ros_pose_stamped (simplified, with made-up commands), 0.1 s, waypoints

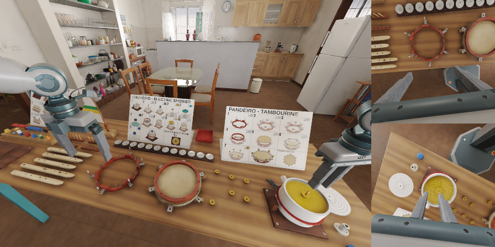R 462 -383 179, 1 -1 -100, -23 97 -1, 32. L 419 397 236, 0 0 -100, 0 -100 0, 128. Base. Camera 142 13 586, 82 13 -55, 15 -99 0
right_pose: {position: {x: 0.4618, y: -0.3831, z: 0.1785}, orientation: {x: -0.118, y: 0.993, z: -0.003, w: 0.003}}
right_gripper: {position: 0.0322}
left_pose: {position: {x: 0.4187, y: 0.3970, z: 0.2364}, orientation: {x: 1.000, y: 0.000, z: -0.001, w: 0.000}}
left_gripper: {position: 0.1280}
base: {forward: 0.0000, left: 0.0000, turn_left: 0.000}

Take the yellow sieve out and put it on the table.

right_pose: {position: {x: 0.4531, y: -0.3640, z: 0.1658}, orientation: {x: -0.041, y: 0.999, z: 0.001, w: 0.002}}
left_pose: {position: {x: 0.4184, y: 0.3974, z: 0.2364}, orientation: {x: 1.000, y: 0.000, z: 0.000, w: 0.000}}
base: {forward: 0.0002, left: 0.0003, turn_left: 0.000}
